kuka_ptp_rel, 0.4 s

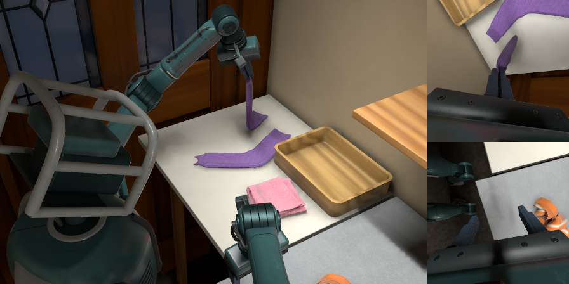R joints 132 40 -107 125 -61 67 -24, 344 -75 956, 12 24 -96, 96 21 17, 80. L joints 94 61 -50 73 64 -109 -110, 525 510 1054, 40 16 -90, -86 40 -31, 3. Torso joints 246. Base. Camera 107 -611 1731, 21 76 -61, 96 -27 0

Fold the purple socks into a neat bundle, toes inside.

L: PTP_REL {A1 10.77, A2 -18.51, A3 -3.72, A4 -27.01, A5 -11.19, A6 9.33, A7 -11.24}
L: GRIP(5.2)
